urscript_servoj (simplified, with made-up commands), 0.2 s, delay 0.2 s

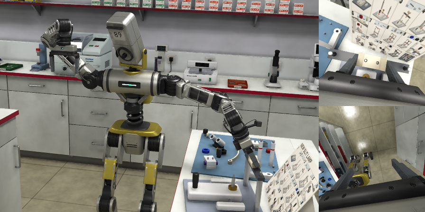R joints -5 132 43 104 -39 106 -140, 300 -270 483, 0 0 -100, 0 -100 0, 110. L joints 74 62 -65 58 -132 96 90, 465 631 195, -9 50 -86, 99 16 -1, 75. Torso joints 417. Base. Camera 2003 468 846, -95 -15 -28, -17 98 4
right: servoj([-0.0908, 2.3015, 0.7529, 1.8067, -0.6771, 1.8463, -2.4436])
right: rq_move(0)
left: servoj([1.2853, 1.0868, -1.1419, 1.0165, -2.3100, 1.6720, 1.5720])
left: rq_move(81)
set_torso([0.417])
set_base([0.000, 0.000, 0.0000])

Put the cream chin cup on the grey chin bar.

right: servoj([-0.0984, 2.3139, 0.7562, 1.7991, -0.6733, 1.8436, -2.4438])
left: servoj([1.2643, 1.0737, -1.1461, 0.9782, -2.3034, 1.6378, 1.5614])
left: rq_move(104)
set_base([0.000, 0.000, -0.0002])
